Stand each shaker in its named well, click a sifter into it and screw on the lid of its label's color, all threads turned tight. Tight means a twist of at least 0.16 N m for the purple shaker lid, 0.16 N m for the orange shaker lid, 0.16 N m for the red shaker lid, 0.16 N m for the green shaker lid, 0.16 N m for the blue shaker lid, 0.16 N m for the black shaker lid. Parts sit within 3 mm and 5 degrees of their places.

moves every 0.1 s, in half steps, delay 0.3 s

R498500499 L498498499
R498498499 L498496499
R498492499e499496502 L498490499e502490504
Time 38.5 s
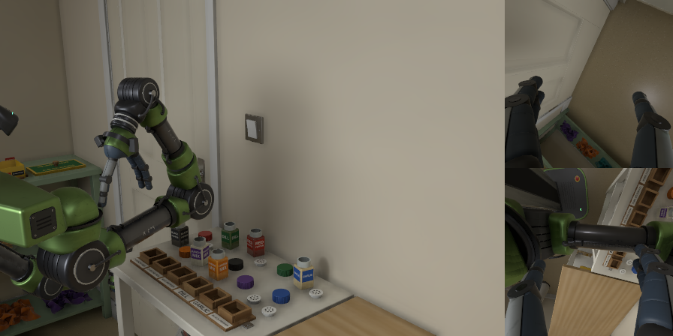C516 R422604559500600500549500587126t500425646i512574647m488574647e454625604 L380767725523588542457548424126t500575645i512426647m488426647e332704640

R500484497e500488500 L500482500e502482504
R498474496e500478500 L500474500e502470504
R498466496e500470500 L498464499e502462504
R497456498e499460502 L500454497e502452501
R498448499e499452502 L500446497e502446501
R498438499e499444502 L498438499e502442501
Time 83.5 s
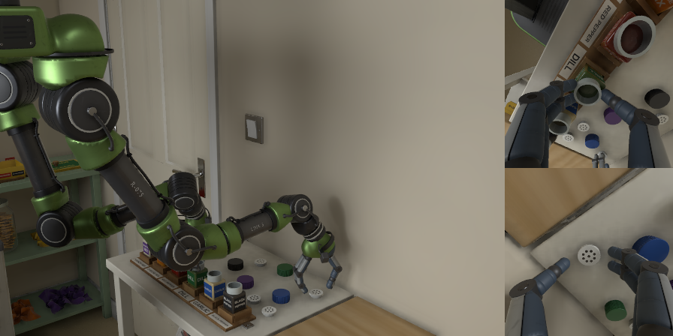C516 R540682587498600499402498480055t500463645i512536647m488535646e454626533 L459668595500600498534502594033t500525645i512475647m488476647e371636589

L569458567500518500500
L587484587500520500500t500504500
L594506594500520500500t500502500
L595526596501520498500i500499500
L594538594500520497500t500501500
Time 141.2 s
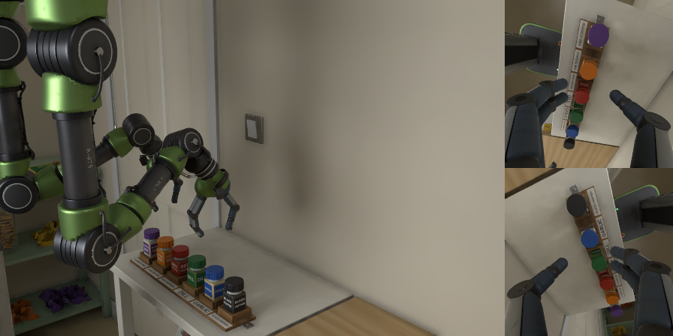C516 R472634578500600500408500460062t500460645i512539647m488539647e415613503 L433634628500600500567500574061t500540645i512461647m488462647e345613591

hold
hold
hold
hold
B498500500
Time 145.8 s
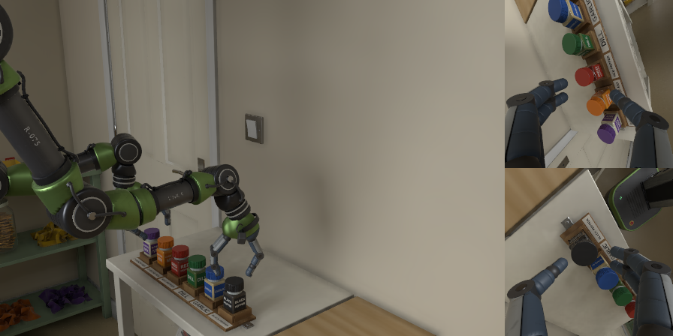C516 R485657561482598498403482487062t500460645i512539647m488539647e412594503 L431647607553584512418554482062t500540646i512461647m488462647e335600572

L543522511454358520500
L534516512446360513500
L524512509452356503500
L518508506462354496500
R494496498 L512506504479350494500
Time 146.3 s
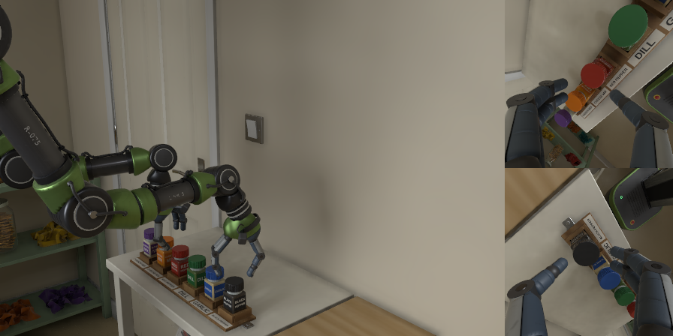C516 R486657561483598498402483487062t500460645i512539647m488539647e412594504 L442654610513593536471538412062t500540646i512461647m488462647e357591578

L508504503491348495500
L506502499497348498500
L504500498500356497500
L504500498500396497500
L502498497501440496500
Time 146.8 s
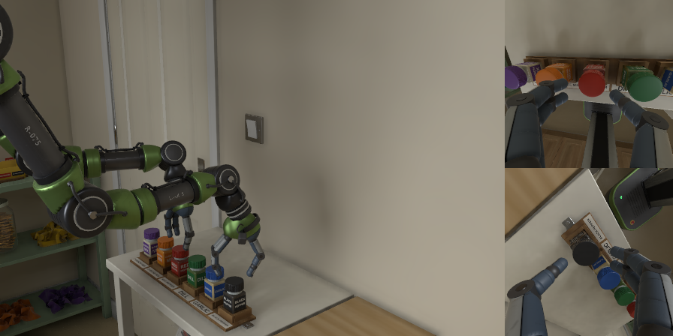C516 R485657561483598498402483487062t500460645i512539647m488539647e412594503 L445657611489599513562517424062t500540646i512461647m488462647e361587584

hold
hold
hold
hold
hold
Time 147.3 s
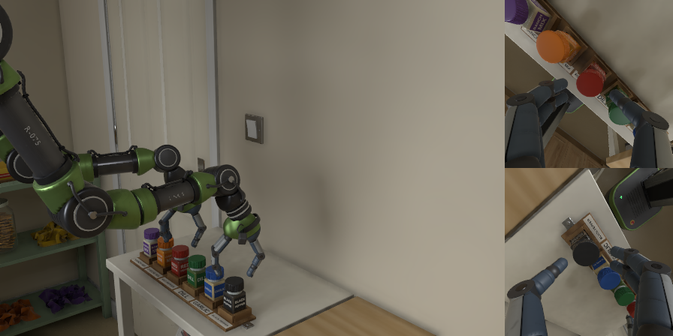C516 R486657561483598498402483487062t500460645i512539647m488539647e412594503 L446657611485599503596516477062t500540646i512461647m488462647e357590581

hold
L497498500
R497498500
hold
L496498499
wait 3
R498520499t500504501i500496500m500496500 L499520502t500496500i500504500m500504500
R500540500t500512501i500488500m500488500 L498540503499500502500t500488500i500512500m500512500
R500546497t500512500i500488500m500488500 L498548503t500488500i500512500m500512500
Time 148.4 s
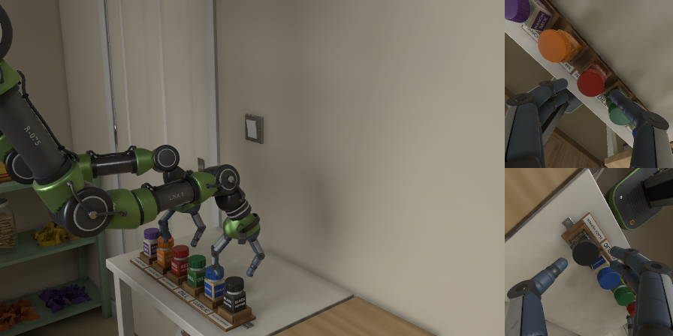C516 R485657561483598498402483487062t500460645i512539647m488539647e412594504 L446657611485599503597515479062t500540646i512461647m488462647e357591581

R500538500t500501500i500499500m500499500 L498540503t500498500i500501500m500502500
R498524499t500505499i500496499m500496499 L496526502t500493498i500505499m500505499
Rt500509497i500493498m500493498 Lt500489497i500509498m500509498
R498506499t500517495i500487497m500487497 L497506500t500484495i500513497m500513497
R498502499500504500500t500514496m500488497 L496504499500504500500t500486496
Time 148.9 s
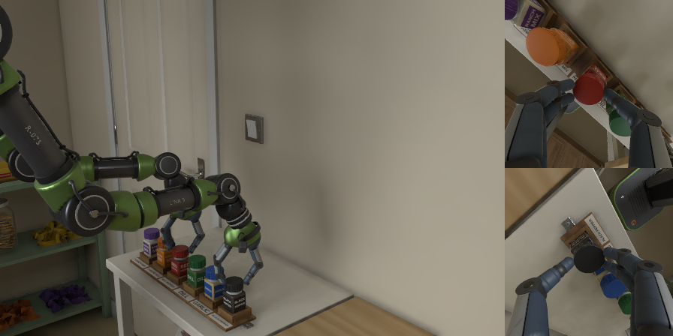C516 R486663561483598498402483487043t500469646i512529647m488529647e413594504 L446663611484599503596516479043t500530646i512471647m488471647e359590582

R498502499500528500500m500487497 L497504498500526500500t500486496m500512497
R497502498500556500500t500513497 L497504498500556500500
R497504498500594500500 L495504496500594500500
R495504496500624500500 L494504498500624500500
R495504496500642500500 L494504498500642500500
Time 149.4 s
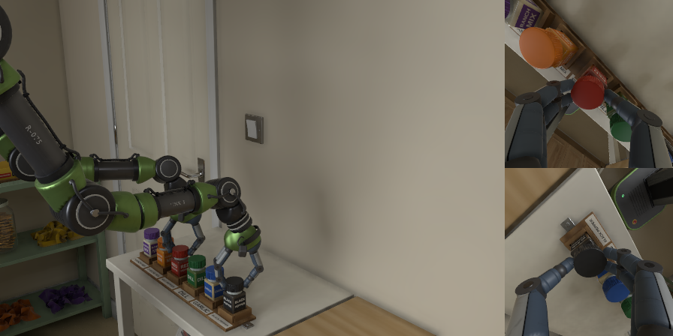C516 R486665561483598498402483491040t500472645i512528646m488529646e413593504 L446665611485599504596516476040t500528645i512471646m488472646e359589582

R495504496498652499500 L494504498500652500500
R495504496497654500500 L494504498497654500500
R497504498497656500500 L493504499497656500500
R496504499497656500500 L493504499499656502500
R496504499497656500500 L492504501499656502500
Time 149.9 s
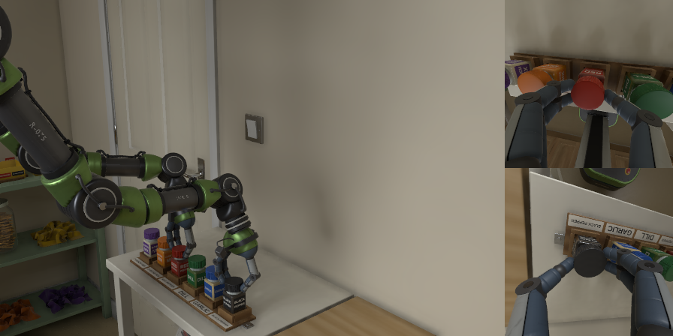C516 R486665561485598511418482555040t500472645i512528646m488529646e416591508 L446665611490599514559517421040t500528645i512472646m488472646e364585585

R494504498499656502500 L493504502499656502500
R493504499499654502500 L493504502499656504500
R494504501499654502500 L493504502500656503500
R496504502500656503500 L495504503500656503500
R496504502500656503500 L495504503500656503500
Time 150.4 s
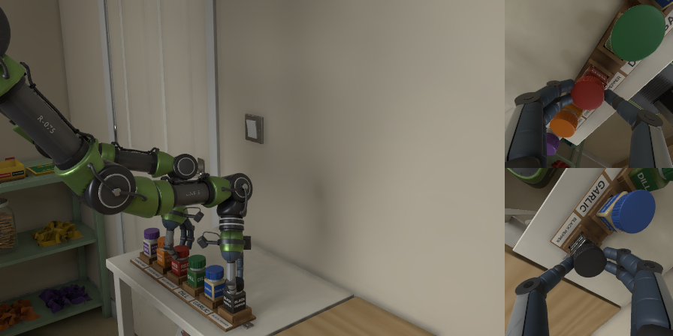C516 R485665561504598518518482597040t500472645i512528646m488529646e423586513 L445665611509599514451517414040t500528644i512472646m488472646e374576588

R498504503500656503500 L498504503502656501500
R499504502500656503500 L498504503502656501500
R499504502502656501500 L499504502502656501500
R499504502502656501500 L500504503503656500500
R499504502502656501500 L502504501503656500500
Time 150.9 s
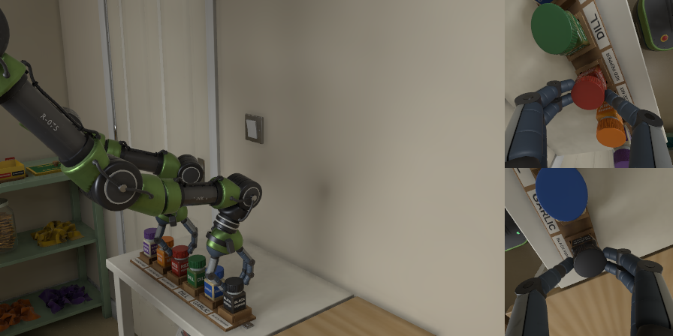C516 R485665561517598505593482533040t500472645i512528646m488528646e426584512 L445665612517599499401517500040t500529644i512472646m488472646e379573586

R499504502502656501500 L502504501503656500500
R499504502503654500500 L501504498503654500500
R499504502503640500500 L501504498503640500500
R500504500503620500500 L501504498503620500500
R498504499503582500500 L498502499501582498500
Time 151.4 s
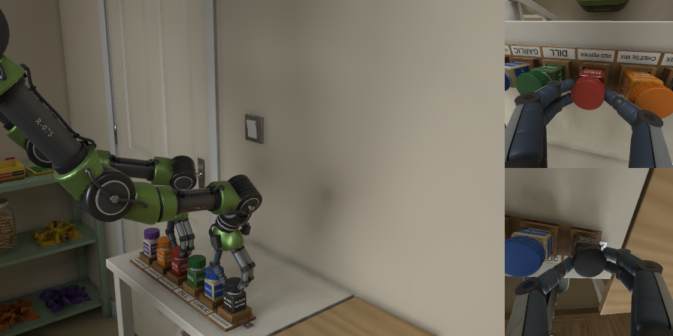C516 R485665562513598487574482435040t500472645i512528646m488528646e423588507 L445666612508599485452517586040t500528644i512472646m488472646e371582581

L498502499501546498500
R496502499
hold
hold
hold
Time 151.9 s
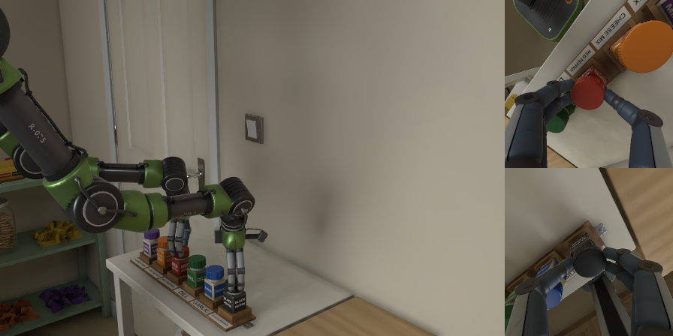C516 R486666562502599483511483402040t500472645i512528646m488528646e418592504 L446666612496599485522516596040t500528644i512472646m488472646e364587579

Rt500510498i500492498m500491498 Lt500490498i500509498m500509498
R497500498t500503500i500497500m500497500 L498500499t500497500i500503500m500503500
R498498499t500499500i500501500m500501500 L498498499t500501500i500499500m500499500
R498494499500496500500t500498500i500502500m500502500 L498494499500496500500t500502500i500498500m500498500
R497488500500474500500t500497500i500503500m500503500 L497488500500472500500t500503500i500497500m500497500
R496480499500444500500t500497500i500504500m500504500 L496480499500442500500t500503500i500497500m500497500
R496480499500406500500t500497500 L494480498500406500500
R494484498500376500500i500503500 L494486498500378500500t500502500i500498500m500498500
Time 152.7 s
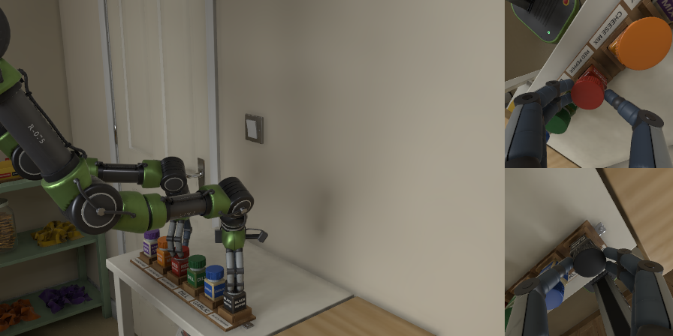C516 R486665562501599483509483402043t500469645i512529646m488530646e417592503 L446665612496599485524515596043t500530645i512470646m488470646e363588579

R493492499500358500500t500498500 L493494499500360500500t500502500i500498500m500498500
R493496499502350501500m500501500 L493496499502350501500t500502501
R493498499500348503500 L493496499502346501500t500502501
R494498498500346503500 L493496499502346501500
R492498497499346502500 L491496498500346503500
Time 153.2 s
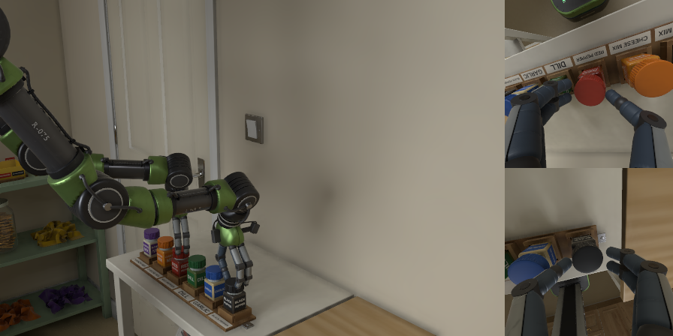C516 R485663561512598487564482426051t500466645i512533646m488534646e421590506 L446663612506599485464516592050t500533645i512467646m488467646e368584580

R494496495499346502500 L492496497500346503500
R494496495499348502500 L492496497499346502500
R495496496499348502500 L494496495499346502500
R495498496499346502500 L494498495499346502500
R498498496497346500500 L495498496499346502500
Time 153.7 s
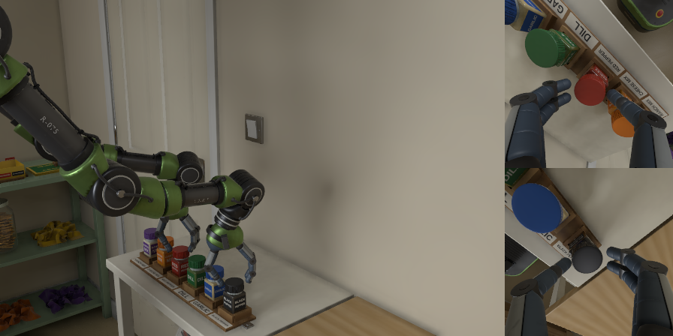C516 R485663561518598503596482519052t500465645i512534646m488534646e425586511 L446663611516599498402516514053t500536645i512466646m488466646e376576584

R498498496497346500500 L495498496499346502500
R498498496497346500500 L497498495497346500500
R501496496497346500500 L499496494497346500500
R501498496498346499500 L498498496498346499500
R500498497498346499500 L501498496498346499500
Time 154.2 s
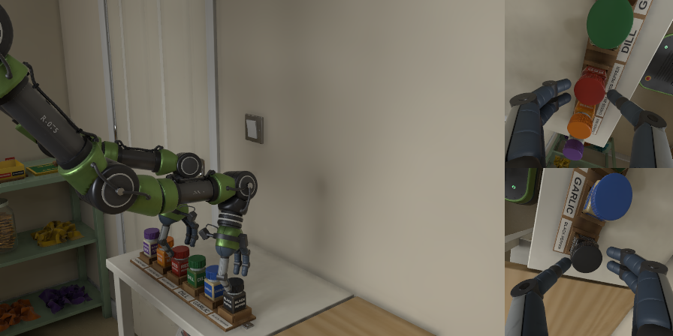C516 R485663561506598517531482593052t500465645i512534646m488534646e423586513 L445663611510599513440516422053t500536645i512466646m488466646e374577587

R501498498498346499500 L500498497498346499500
R500502500500346497500 L501500498498346499500
R501506498500348497500 L501504498498348499500
R501508498500362497500 L503508500500362497500
R503508500501382496500 L501510498500382497500
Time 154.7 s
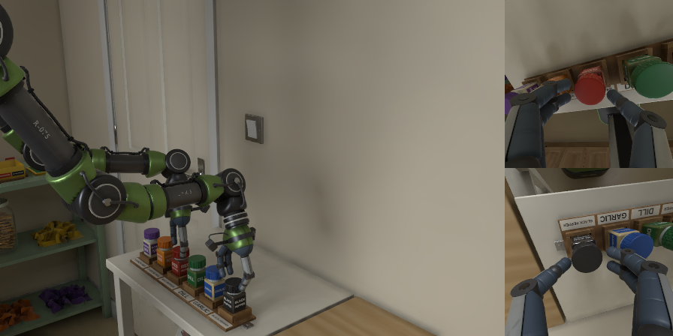C516 R485663561488598514434482573052t500465645i512534646m488534646e417590509 L446663611493599515539517409053t500536645i512466646m488466646e365585585

R502506501501420496500 L501506498500422497500
L501502498500458497500
hold
hold
hold
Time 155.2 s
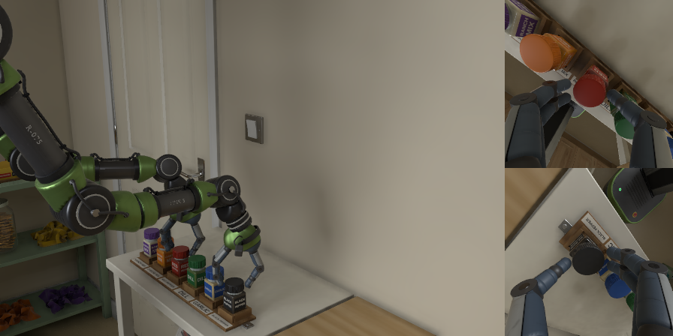C516 R486664561482598499402482495052t500465645i512534646m488534646e413594504 L446665611484599504595516473053t500536645i512466646m488466646e359589582

hold
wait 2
R497500498499500502500t500504500i500495500m500495500 L494502501t500495500i500505500m500505500
R496504499 L494504501
Rt500504500 L494506501t500495500
R497504500t500504500i500496500m500495500 Lt500495500i500504500m500505500
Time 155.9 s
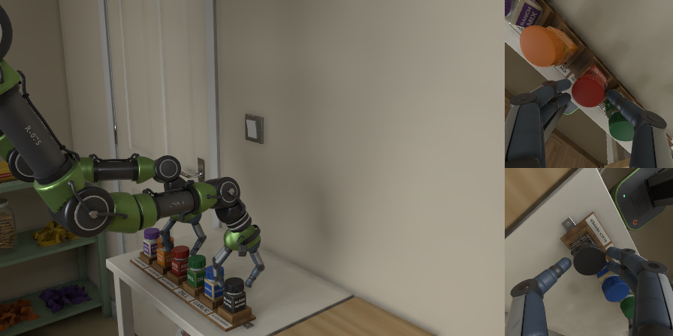C516 R486665561483599498402483487052t500465645i512534646m488534646e413594504 L446665611485599503597515480052t500535646i512466646m488466646e358590581

Rt500504500i500495500m500495500 Lt500499500i500504500m500505500
R498502499500504500500t500500501i500500501m500499500 L496502499500504500500t500501500i500504500
R498500499500526500500t500505499i500496499m500496499 L496502499500526500500t500494498m500503499
R497502498500556500500t500511497i500492498m500492498 L497502498500554500500t500487497i500506499m500506499
R498500496500590500500t500515496i500489497m500489497 L497500498502590501500t500483495i500509497m500509497
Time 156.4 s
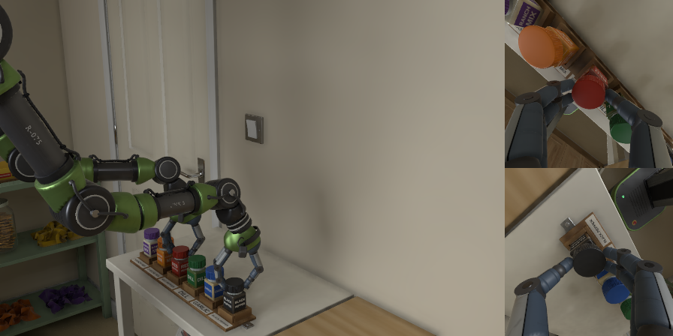C516 R486665561483598498402483487042t500470645i512528647m488529647e413594504 L446665611485599503597515479042t500531646i512472646m488472647e358590581

R498500496500616500500 L495500496500616500500
R497500495500632500500t500514496i500488497m500488497 L495500496500632500500t500485496i500511497m500511497
R495500496498640499500 L494500498499640502500
R495498496497644500500 L494498498499644502500
R495498496497644500500t500513497 L494498498499644502500
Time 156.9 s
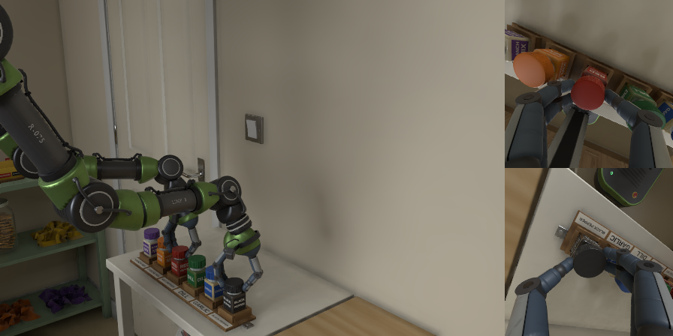C516 R486666561483598505405482527039t500471645i512528646m488528646e414593506 L446666611487599510581516444039t500528644i512472646m488473646e361588583

R495498496499644502500 L493500499497644500500
R495498496500642500500 L493498499497644500500
R494498498500642500500 L493498499499644502500
R496498499500642500500 L493498499499644502500
R496500499499644502500 L493498499500642503500
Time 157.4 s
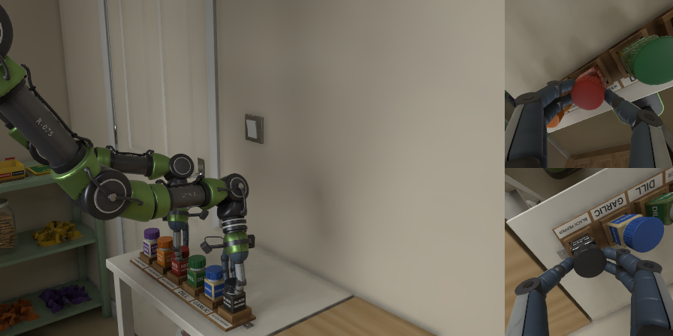C516 R485666561494598517469482593039t500472644i512527646m488528646e420588511 L445666611500599517499517401039t500528644i512472646m488473646e369581587

R496498499499644502500 L493498502500642503500
R494498501499644502500 L494498501502644501500
R494498501500644500500 L494498501502644501500
R496498502500644500500 L496498502502644501500
R496500502502644501500 L496498502502644501500
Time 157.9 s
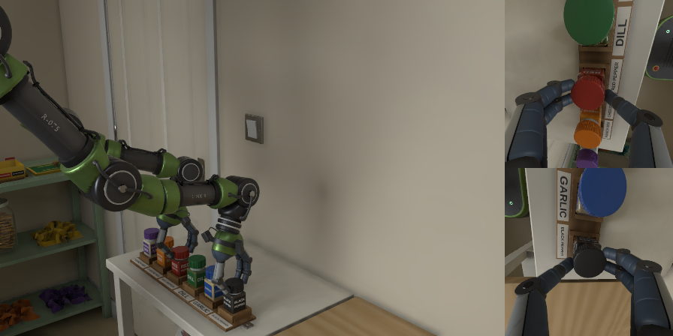C516 R485666561512598513568482571039t500471645i512527646m488527646e425584513 L445666612514599507413516454039t500528644i512472646m488473646e378573588

R497500500502644501500 L496498502502644501500
R497500500502644501500 L498498503502644501500
R499498502500644500500 L498498503503644500500
R499500502500642500500 L499498502503642500500
R499500502501632498500 L499498502503634500500
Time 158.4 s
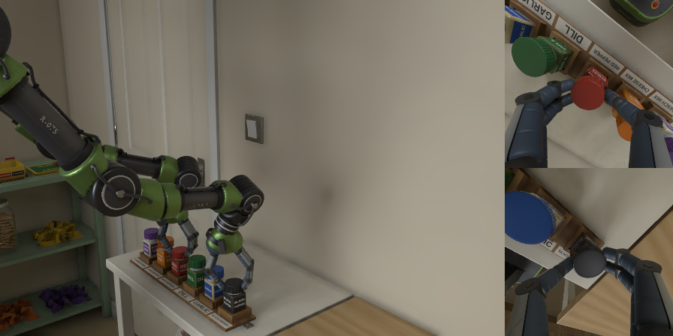C516 R485666561517598497597482483039t500471645i512527646m488527646e425586510 L445666612514599492413516547039t500528644i512472646m488473646e376576584

R499500502501620498500 L499498502503620500500
R500498500501600498500 L499500502501600498500
R498498499501582498500 L499498502501582498500
R498498499501564498500 L499498502501564498500
R498500499500550497500 L498498499500550500500
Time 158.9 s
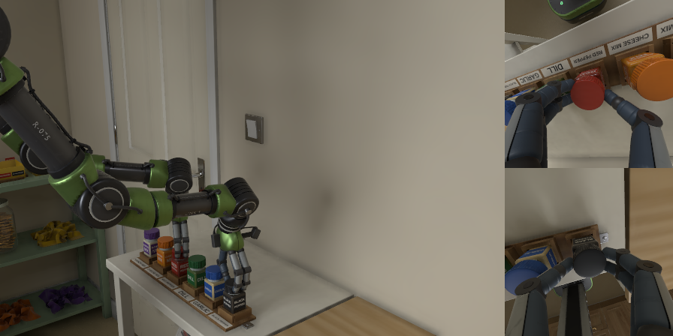C516 R485666562508598484546482413039t500471645i512527646m488527646e420590505 L445666612502599484484516597039t500528644i512472646m488473646e367584580

R498498499498532499500 L497498500500532500500
hold
hold
hold
Lt500487497i500512497
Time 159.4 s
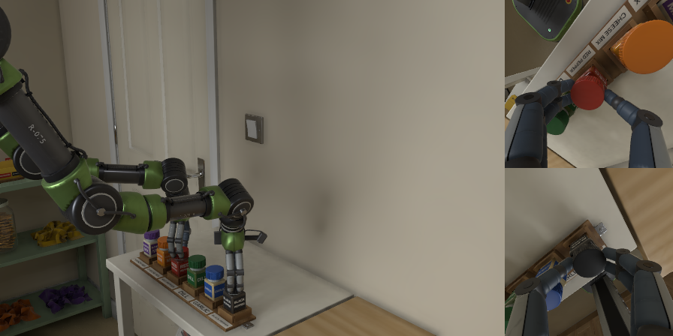C516 R485666562502599483511483402039t500471645i512527646m488527646e417592503 L446666612496599485521516596039t500528644i512472646m488473646e363587579

hold
Rt500511497i500492498m500492498 Lt500490498i500509498m500509498
Rt500504499i500497499m500497499 Lt500497499i500503499m500503499
Rt500499500i500501500m500501500 L496498499t500501500i500499500m500499500
Rt500498500i500502500m500502500 L496498499500500500500t500502500i500498500m500498500
R497492500500496500500t500497500i500503500m500503500 L496492499500492500500t500503500i500497500m500497500
R496466499500462500500t500496500i500504500m500504500 L496466499500458500500t500504500i500496500m500496500
R494442501501420498500t500491500i500510500m500509500 L494442501500420500500t500509500i500491500m500490500
R492440504501384498500t500493500 L493440505500384500500
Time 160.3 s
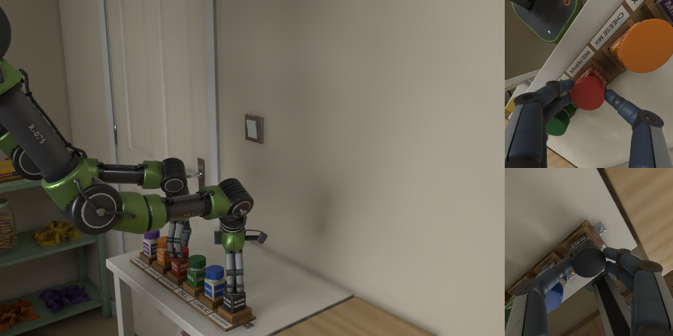C516 R485666561501598483509482402043t500469645i512528646m488529646e417592503 L445666612496599485523516596043t500530645i512471646m488471646e363588579

R489456507498364499500m500506500 L491456508500366500500m500494500
R487476510495354496500t500498501 L487476510500356500500t500502501
R484490513493352492500 L484490513498352499500t500501501
R482496516492352484500 L482494516495350496500
R478498518495352478500 L480496520495350491500
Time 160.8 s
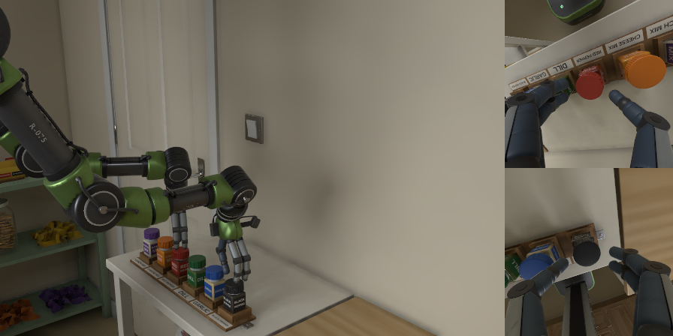C516 R485659562510598485549482415059t500461645i512537646m488537646e419591504 L445659612503599484480516597060t500539645i512463646m488462646e365586579

R475498519499352479500 L475498521494352488500
R475498519501350483500 L474498520497352488500
R477496520502350491500 L474498520500352490500
R478498521500350497500 L478498521501350496500
R480498522496350502500 L480498522499350502500
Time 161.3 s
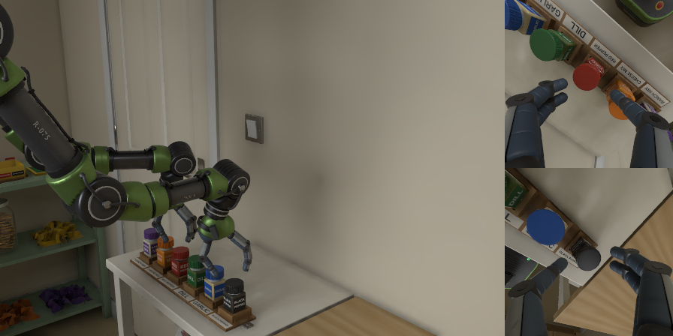C516 R482657565530595503595470506062t500459646i512539646m488538646e417591508 L443657616521598495405522524062t500540646i512461646m488461646e367583584

R481500524492350504500 L480498522493350505500
R482500526483350505500 L479498524488352509500
R480498525476350504500 L479498524484352508500
R480496525473352499500 L480498522485350506500
R479496524475352496500 L480498520488350503500
